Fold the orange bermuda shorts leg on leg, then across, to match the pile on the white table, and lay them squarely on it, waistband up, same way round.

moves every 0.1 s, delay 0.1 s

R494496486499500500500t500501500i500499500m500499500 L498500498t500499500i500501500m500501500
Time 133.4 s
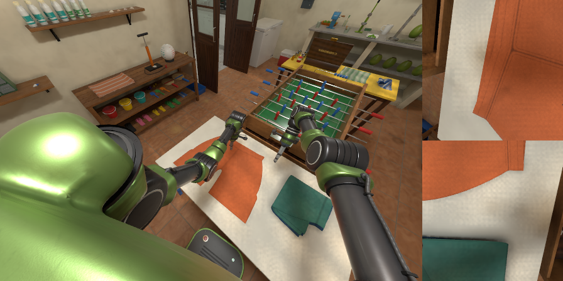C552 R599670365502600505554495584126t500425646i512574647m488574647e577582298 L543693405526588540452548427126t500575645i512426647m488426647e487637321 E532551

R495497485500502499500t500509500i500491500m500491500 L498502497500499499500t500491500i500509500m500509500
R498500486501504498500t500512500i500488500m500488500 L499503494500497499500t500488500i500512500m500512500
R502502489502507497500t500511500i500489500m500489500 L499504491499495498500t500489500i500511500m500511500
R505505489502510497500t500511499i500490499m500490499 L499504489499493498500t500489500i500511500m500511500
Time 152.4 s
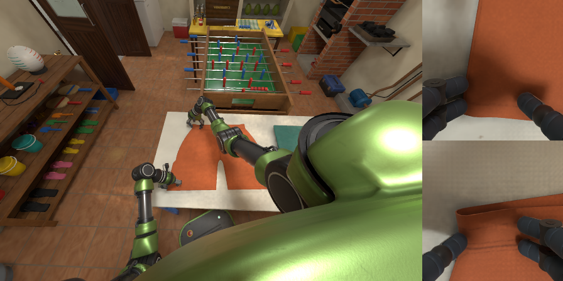C558 R478705411500600500600500495046t500468645i512531647m488531647e527628330 L448705305500600500600500504045t500531645i512470647m488470647e451657219 E474557

L501504499
R502502496 L502504499
hold
hold
R502502497 Lt500501501
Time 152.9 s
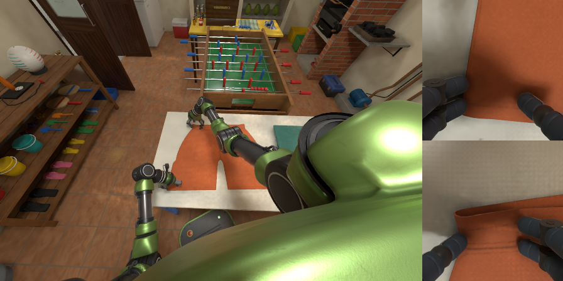C558 R478706411500600500600500495046t500468645i512531646m488531646e527628331 L448706305500600500600500504045t500531645i512470647m488469647e451657219 E474557

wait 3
R503503497 L501504500t500502500m500499500
hold
L501505500
R502504497i500501501
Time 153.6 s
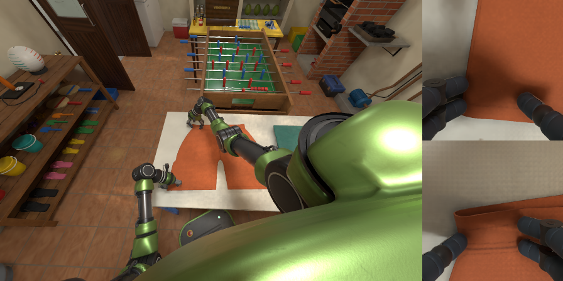C558 R478706412500600500600500495046t500468645i512531646m488531646e527627331 L448706306501600500600499504045t500531645i512470647m488469647e451658219 E474557

Rm500501501 L502505499t500502501
hold
Li500499500m500501500
hold
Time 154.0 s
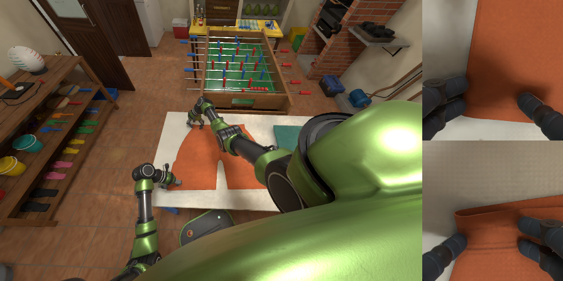C557 R478706412500600500600500495046t500468645i512531646m488531647e527627332 L448706306501600501600499504045t500531645i512469647m488469646e450658220 E474557

Lt500503501m500501500
hold
Rt500505500i500495500m500495500 L501505500499500503500t500496501i500505500m500505500
L502505500499500505500
R503504496t500505500 L502505500499500506500t500495500i500505500m500505500
R504504496t500505500i500495500m500495500 L503505499t500501500i500505500m500505500
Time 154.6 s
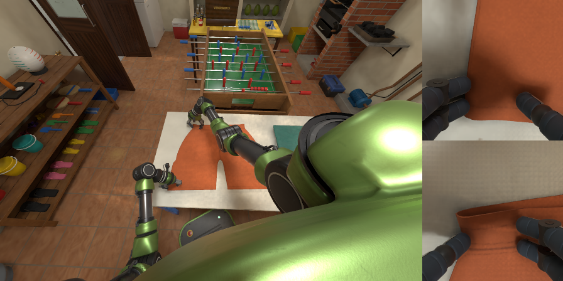C557 R478706412501600500600499495040t500472645i512529646m488529646e526627332 L448706306499600500600501504040t500530646i512473647m488472646e450658220 E474557

R504504496t500505500m500495500 L503506499t500501500i500505500m500505500
R505504497t500505500i500496500 L503506499i500505500m500505500
R505504497t500505500i500496500m500495500 L504506499i500505500m500505500
R505504497t500505500i500496500 L505505499i500505500m500505500
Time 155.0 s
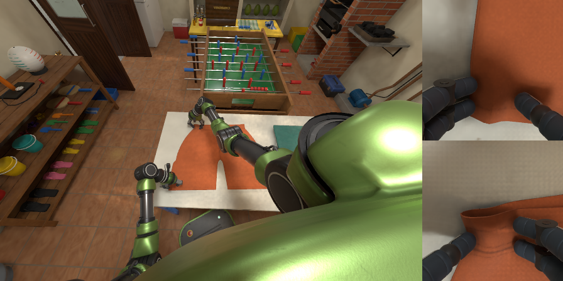C557 R479706412501600500600499495032t500477646i512526646m488526646e527627332 L449706306497600500600503504034t500529645i512478647m488478646e450658220 E474557

R505504497t500505500i500496500m500495500 L506505499i500505500m500505500
R506504497t500505500i500496501 L506505499i500505500m500505500
R506504497t500505500m500496501 L506505499i500505500m500505500
R506504497t500506500i500496501m500496501 L506505499i500505500m500505500
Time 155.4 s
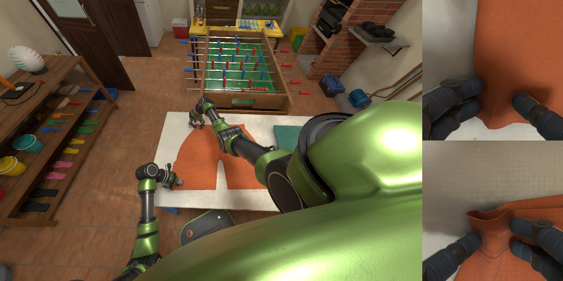C557 R480706412500600500600500495024t500482646i512523646m488523646e528628331 L450706306497600500600503504026t500526644i512483647m488483647e451658219 E474557

R506504497t500506499i500496500m500496500 L506505499i500505500m500505500
R506504497t500506499i500496500m500495500 L506505499500500501500i500505500m500505500
R506504497t500506500i500496500m500495500 L506505499i500506500m500505500
R506504497i500496500 L506505499i500506500m500506500
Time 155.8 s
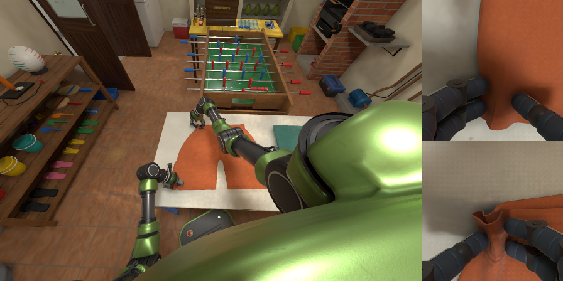C557 R481706412500600500600500495013t500488645i512518646m488518646e529629331 L451706306496600500600504504021t500526644i512488647m488488647e451658219 E474557

R506504497t500505500i500497501m500496501 L506505499i500506500m500506500
R506504497t500506500i500497501m500496501 L506506499i500506499m500506499
Rt500506500i500497501m500496501 L506506499i500507499m500506499
Rt500504499i500496500m500495500 Lm500506500
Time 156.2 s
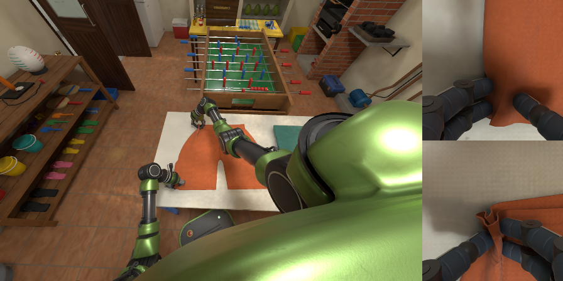C557 R482706412500600500600500495005t500492646i512514646m488514647e529629330 L452706306496600501600504504017t500527644i512493647m488494647e451658219 E474557

Rt500501499i500495500m500494500 Li500505500
Ri500494500m500498500 Lt500501501i500501500m500500499
Lt500489497i500509495m500508495
Rt500504498i500499499m500498499 Lt500477492i500518490m500517490
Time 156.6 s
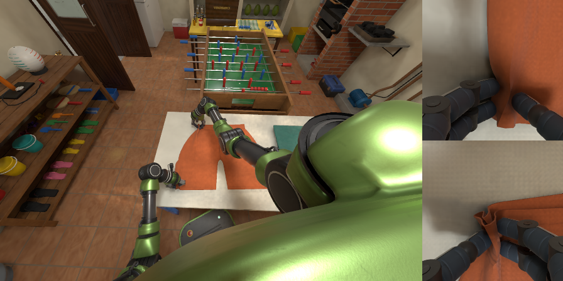C557 R482706412500600500600500495004t500490647i512512647m488512647e529629330 L453706306496600501600504504011t500526644i512498647m488497646e451658219 E474557

Rt500516493i500490496m500489496 Lt500471487i500522486m500522487
Rt500527485i500481491m500481491 Li500520488m500518490
Rt500533478i500475487m500474487
Lt500478490
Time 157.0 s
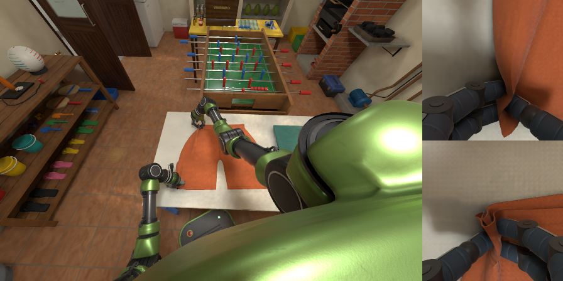C558 R482706412500600500600500495000t500493645i512511646m488511646e530630330 L453707306496600500600504504000t500517641i512504644m488504643e451658219 E474557

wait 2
R503500498 L502498498
R504496498 L503493498499499499500
R505494498 L505488499500499498500m500517490
R506492498 L507485500500499497500
R506491498 L509484500500499497500
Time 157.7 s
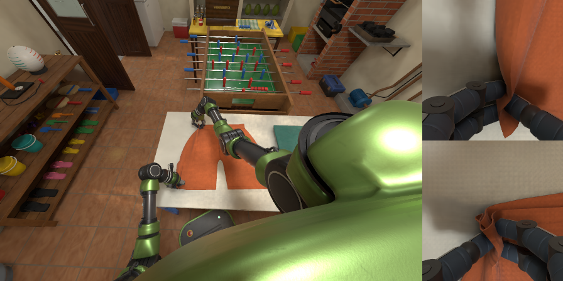C558 R483705411500600500600500496000t500494645i512510646m488511646e530630329 L453705305497600500600503505000t500517642i512504644m488504643e451657218 E474557

R506491497 L509484500500498497500
R507491497500500501500 L510484500500498497500
R507491498 L511484500500498496500
R508491498 L513483500500498495500
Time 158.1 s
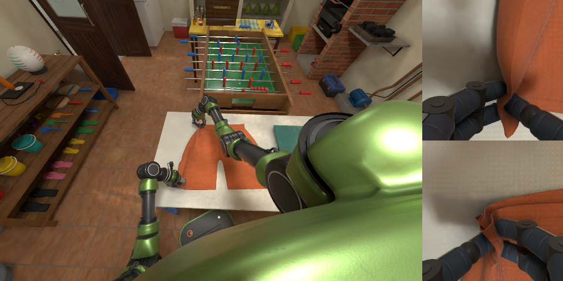C558 R484702411500600500600500495000t500494645i512510646m488511646e531632327 L456699305500600500600500507000t500517642i512504644m488504643e451657218 E474557

R509491498500500501500 L514482501500498495500
R509491498 L514482501500498495500
R510490498 L515482500500498495500
R510490499500500501500 L516482499500498494500
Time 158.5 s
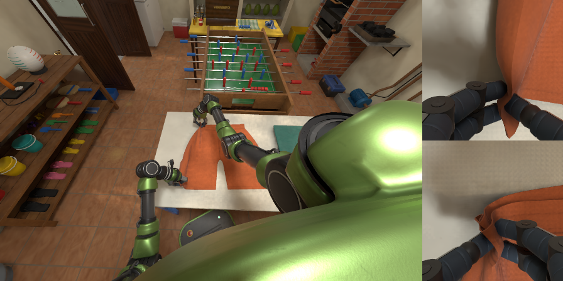C558 R487699410499600500600501495000t500494645i512510646m488511646e533633326 L460694306506600500599494509000t500517642i512504644m488504643e451657219 E474557

R511490499 L517481499500498493500
R511490499 L517481499500498493500
R511490499500500501500 L518481500499498493500
R511490499 L518482500499497493500
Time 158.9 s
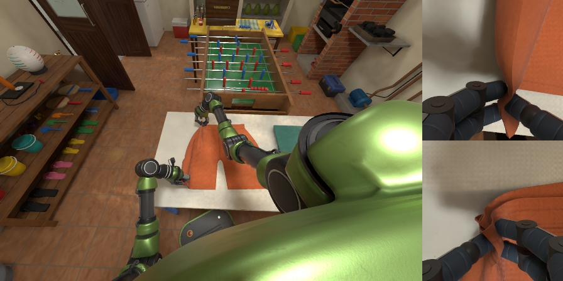C558 R489696410498600500600502496000t500494645i512510646m488511646e534635325 L464687305513599500599487511000t500517642i512504644m488504643e451657219 E474557

R512490499500501502500 L519482500499497493500
R512490499 L519482499500497492500
R513490499 L520482499500498492500
R512490499500500501500 L521482499500498492500i500518489
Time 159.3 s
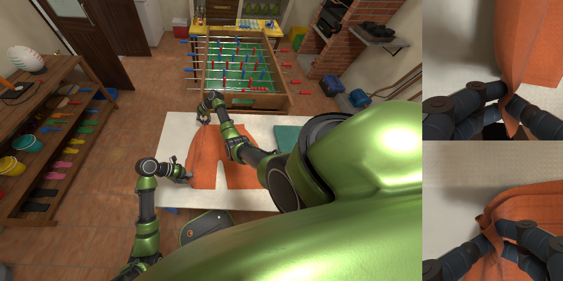C558 R493693410497600500600503495000t500494645i512510646m488511646e536636324 L470681305521598500597479514000t500517642i512504644m488504643e450657220 E474557

R513490500 L521482499499497492500
R513490500 L521482500499497491500t500477489m500517489
R513490500500500501500 L521482499499497491500
R513490499 L522482500499498491500
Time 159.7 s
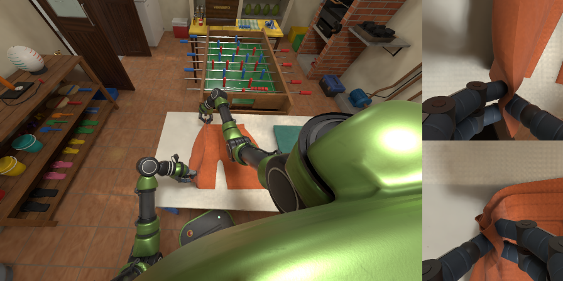C558 R496689410496600500600504495000t500494645i512510646m488511646e538636324 L477675305530595500594471517000t500517642i512504644m488504643e450657221 E474557

R514490499500500502500 L523482499499498491500
R514491499 L524483499499498491500
R515491499 L524483499499497491500
R514491499500500501500 L524483500499497491500
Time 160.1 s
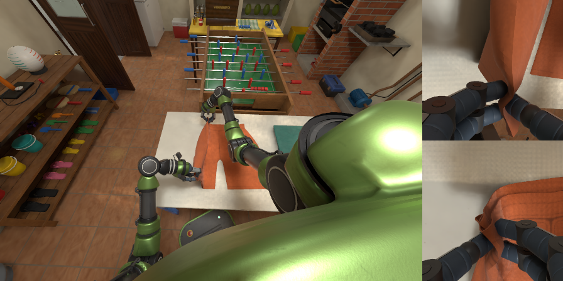C558 R500686410494600500600506495000t500494645i512510646m488511646e540637323 L484669305539592500590461520000t500517642i512504644m488504643e451657221 E474557

R514490499 L524483499499497491500
R515491499500500501500 L524484500499498491500
R515491500 L524485499499498491500
R515491500500500501500 L525485499499498491500
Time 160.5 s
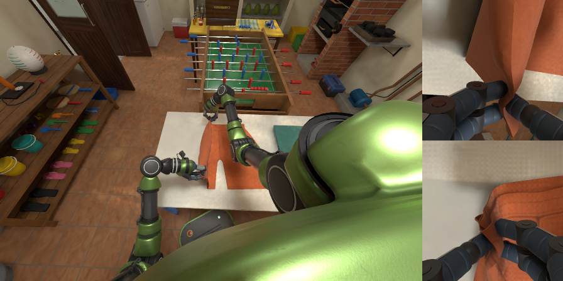C558 R504683410494600500600506495000t500494645i512510646m488511646e542638323 L491663305548588500585453523000t500517642i512504644m488504643e451657221 E474557

R515492500 L526485500499497492500
R515492499500500501500 L526486499499498492500
R515492499 L526487499499498492500
R515492499500500501500 L525487499499498492500
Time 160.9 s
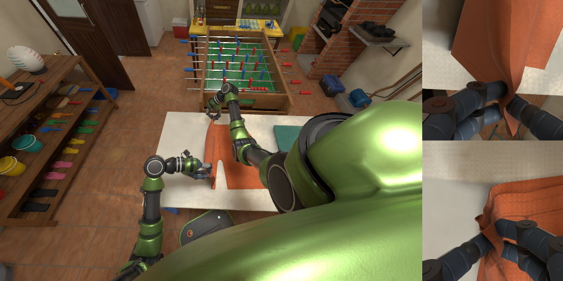C558 R509680410493600500600507495000t500494645i512510646m488511646e544638323 L499658305556583500580446526000t500517642i512504644m488504643e451657221 E474557

R515493500 L525488500498498492500
R515493500500500501500 L525488500498498492500
R515494500 L525490500499498493500
R514494499500500501500 L525491499499498493500
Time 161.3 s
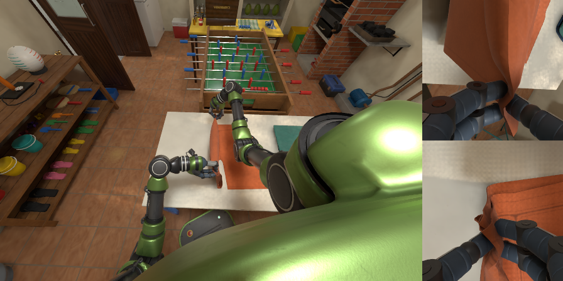C558 R513677410492600500600508495000t500494645i512510646m488511646e546638323 L506653305563577500574439529000t500517642i512504644m488504643e451657222 E474557

R514495499 L524492499499499493500
R514496499500500501500 L524494499499499493500
R513498500 L523496499499499494500
R513499500500500501500 L521500499499499495500
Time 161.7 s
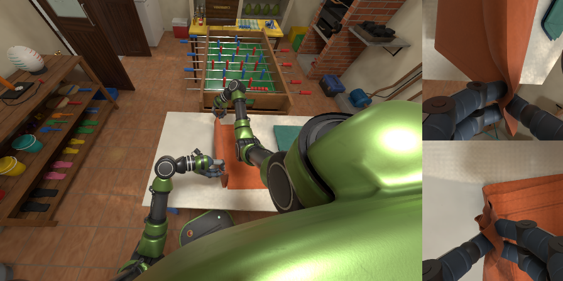C558 R517675410491600500599509495000t500494645i512510646m488511646e547638323 L514650305569572500569434531000t500517642i512504644m488504643e451657222 E474557

R512501500 L520503499499499495500
R511502499 L518505499499499495500
R509503499 L517505499499499495500
R507502499 L512505499
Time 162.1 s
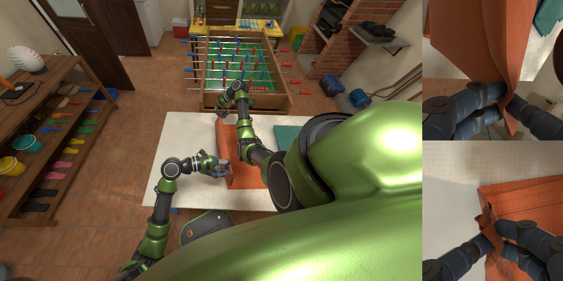C558 R521675410491600500599509495000t500494645i512510646m488511646e549638323 L520650305573568500564431533000t500517642i512504644m488504643e451657221 E474557

L507503499
hold
hold
hold
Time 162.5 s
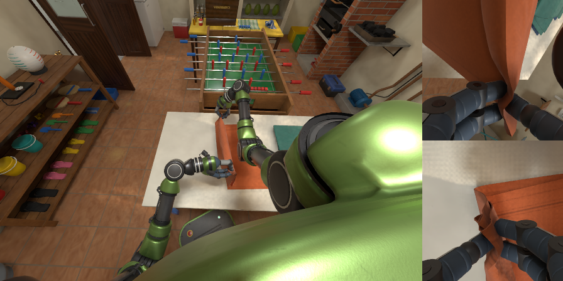C558 R522676410491600500599509495000t500494645i512510646m488511646e550638323 L523651305575566500562429533000t500517642i512504644m488504643e451657220 E474557

hold
R502501500 L503501500
R503502500 L505500500
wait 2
R502501500
hold
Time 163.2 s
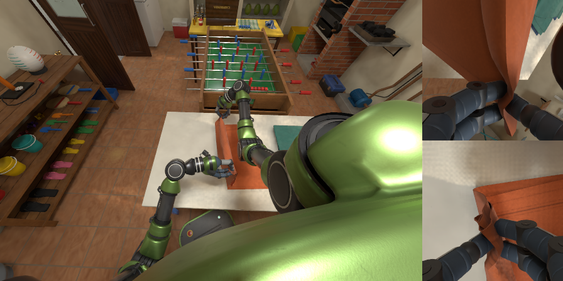C558 R522676410491600500599509495000t500494645i512510646m488511646e550638323 L523651305575566500562429533000t500517642i512504644m488504643e451657221 E474557

hold
hold
hold
hold
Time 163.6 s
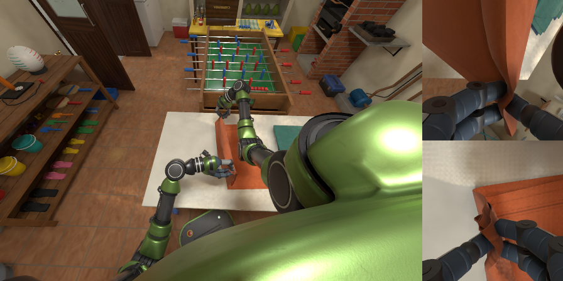C558 R522676411491600500599509495000t500494645i512510646m488511646e550638323 L523651305575566500562429533000t500517642i512504644m488504643e451657221 E474557

R501500499
L501501499 B500499500
R500500499 L500501500 B499498500
R499501500 L499501500 B498498501
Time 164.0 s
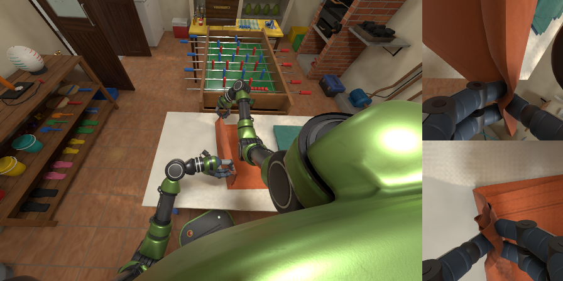C558 R522676411491600500599509495000t500494645i512510646m488511646e550638323 L523651305575566500562429533000t500517642i512504644m488504643e451657221 E474557

R499501500 L499501500 B498497501
R498500500 L498501499 B498496501
R497500500500501501500 L497501499 B497495501
R496501500 L496501500 B497495501
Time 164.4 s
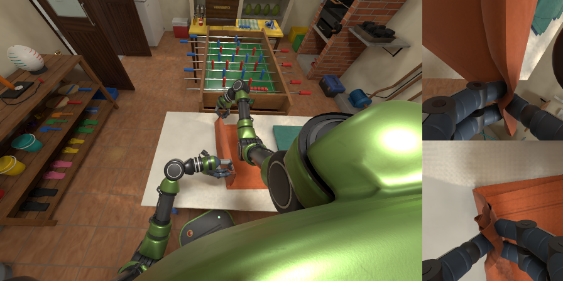C558 R522676411491600500599509495000t500494645i512510646m488511646e550638323 L523651305575566500562429533000t500517642i512504644m488504643e451657221 E474557

R495501499 L494501499 B497495501
R494501499 L493500499500501500500 B496494501
R492501500 L491501500 B495493502
R492500500 L492500500 B495492502
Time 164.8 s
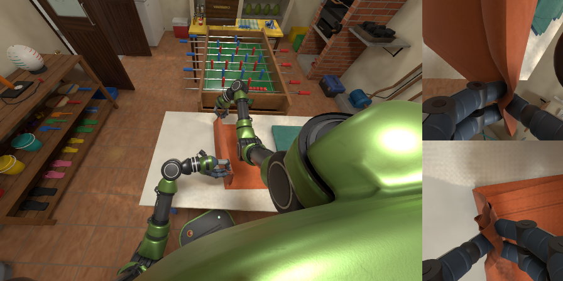C558 R519676411490599500599510495000t500494645i512510646m488511646e549638323 L520651305575566500562429533000t500517642i512504644m488504643e451657220 E474557

R492500500 L491501500 B495491502
R492500501500501500500 L490501501 B495491502
R490501501 L488501501500501501500 B494490503
R488500501 L486501501 B494489503
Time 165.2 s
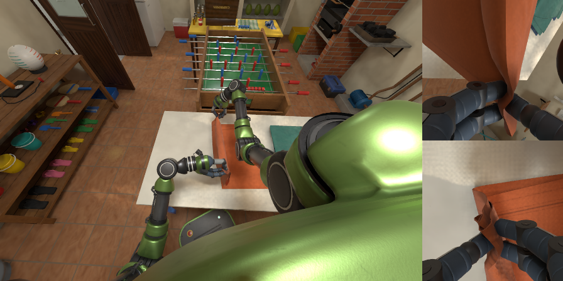C558 R515676411490599500599510494000t500494645i512510646m488511646e546637324 L515651306575566499562429533000t500517642i512504644m488504643e449657220 E474557

R487500501500501500500 L485500501 B493488503
R489500501 L486501501500501500500 B493488503
R489501501 L486500501 B492488503
R488500501 L485501500 B492487503
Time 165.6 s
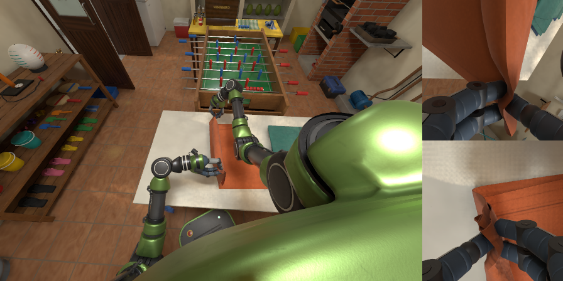C558 R511676412490600500599510493000t500494645i512510646m488511646e544637325 L510651307575566498563429532000t500517642i512504644m488504643e449657221 E474557

R486500501501501500500 L484501501500501500500 B492486503
R486500501 L484501501 B492486503
R486501501 L484501502 B491486503
R486501501500501501500 L483501501500501501500 B491486503
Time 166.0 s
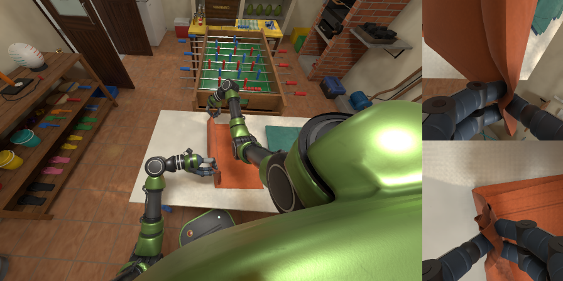C558 R507676413491600500599509492000t500494645i512510646m488511646e542636325 L504651307575566498563429532000t500517642i512504644m488504643e449657221 E474557

R485500501500501501500 L482500501 B491485504
R485500501 L482500501500501500500 B491485504
R485501502500501500500 L482501502500501500500 B491484504
R485501501500501500500 L482501502 B491484504
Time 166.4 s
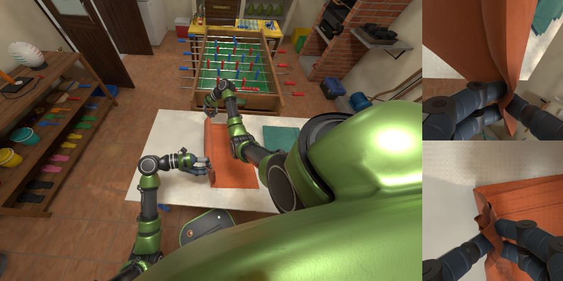C558 R501676413490599500599510491000t500494645i512510646m488511646e540635326 L498651308575566497563429531000t500517642i512504644m488504643e449657222 E474557

R485500502 L482501501 B491484504
R485500502 L481500502500501500500 B491485504
R484500501501501501500 L481500501500502500500 B491484503
R484500501 L481500502 B490484503
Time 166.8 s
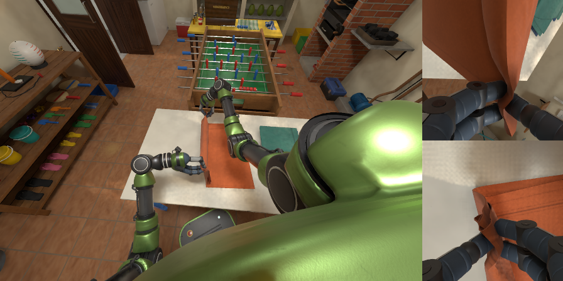C558 R496676414490600500599510491000t500494645i512510646m488511646e537634327 L491651309575566497563429531000t500517642i512504644m488504643e448657224 E474557

R484500502500502500500 L482501502 B490484504
R485500502 L482501502500501501500 B491485504
R484500501 L481501502 B491484504
R484501502500501501500 L481501502 B491485503
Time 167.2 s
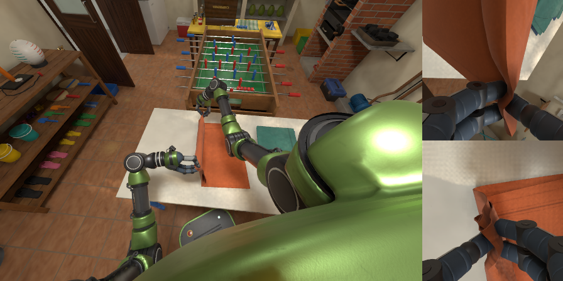C558 R490676415490600500599510489000t500494645i512510646m488511646e535633328 L485651310575566496564429530000t500517642i512504644m488504643e448657226 E474557

R485500502501501501500 L482501502500501500500 B491484504
R487500501 L484500501 B491485504
R488499500501501501500 L485500501 B491485504
R488500501 L485500502500501501500 B491486503
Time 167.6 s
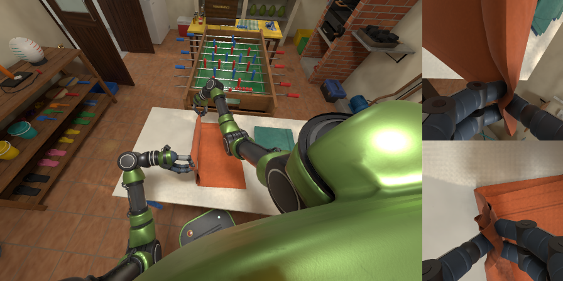C558 R486676416490599501599510488000t500494645i512510646m488511646e534631328 L480651310575566495564429529000t500517642i512504644m488504643e448657228 E474557

R486500501500501500500 L483500502 B491486503
R485500502 L483500503500502500500 B492487503
R483500503500501500500 L480501503 B493488503
R480502504 L477502505 B493488503
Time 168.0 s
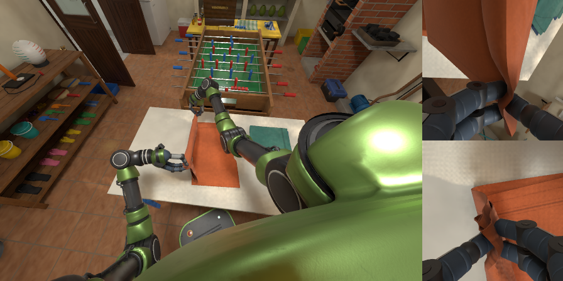C557 R477675418489599501599511488000t500494645i512510646m488511646e525629332 L470650313574567494565429528000t500517642i512504644m488504643e440656233 E474557

R480502504500501499500 L477502505 B493488503
R484501502 L481500503 B494488503
R488498499501501500500 L485499499500501500500 B493487505
R490496497 L487498496 B493486505
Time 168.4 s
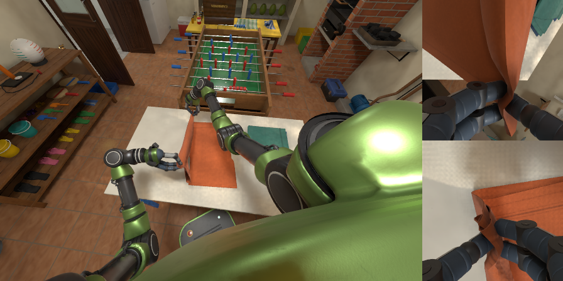C558 R472677417490600500599510486000t500494645i512510646m488511646e523626331 L464651312575566493565429528000t500517642i512504644m488504643e440656233 E474557

R491495495501501500500 L488498494 B493487504
R489495495501501500500 L487498494 B495489502
R488497496 L485500497 B495491501
R488499497 L485501499500501500500 B496493500
